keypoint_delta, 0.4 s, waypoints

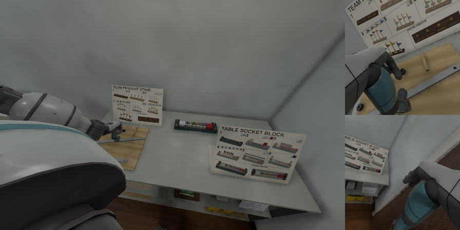R 466 143 -284, 0 100 0, 56 0 83, 119, tips 21 -14 152, 30 130 154, 6 130 154. L -370 665 477, 0 100 2, 9 2 -100, 14, tips 24 -33 132, 26 -81 134, 8 -54 91. Base. Head 34 44. Camera 731, 0 70 72, 100 0 0

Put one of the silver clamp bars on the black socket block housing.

R500500501500500499500500499t500500500i500500500m500500500 L496522499499499495498499504t500501501i500497501m500500502 B500500500
